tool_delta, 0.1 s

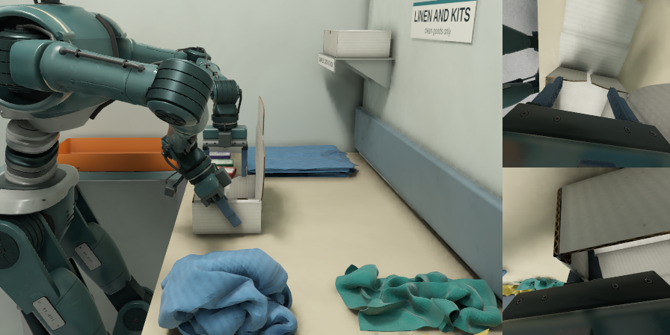R -35 417 1002, 56 83 0, -4 2 100, 8. L -66 374 1222, 0 100 0, 100 0 3, 83. Base. Camera 455, 0 28 96, 100 0 0

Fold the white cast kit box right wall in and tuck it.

R499500500499500500492 L499498512501499500501 B500500500
